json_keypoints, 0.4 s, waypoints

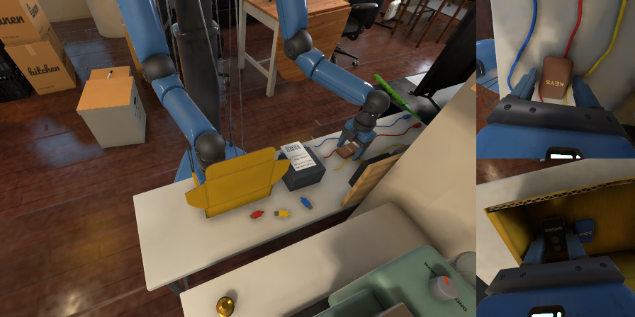R 492 -137 18, 0 0 -100, -1 100 0, 40. L 495 396 13, 0 0 -100, 99 11 0, 70. Base. Camera 884 -230 683, -58 25 -77, 38 93 2
{"right": {"points": [491.4, -136.6, 138.4, 492.1, -166.8, 18.5, 491.4, -106.8, 18.4]}, "left": {"points": [495.6, 395.3, 132.6, 540.3, 400.6, 12.6, 450.7, 391.0, 12.6]}, "base": [0.0, 0.0, 0.000]}

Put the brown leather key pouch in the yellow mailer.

{"right": {"points": [491.2, -136.7, 138.2, 491.5, -173.9, 18.2, 491.3, -99.8, 18.1]}, "left": {"points": [495.8, 396.0, 133.2, 527.6, 400.0, 13.2, 463.8, 393.2, 13.2]}, "base": [0.0, 0.5, 0.000]}
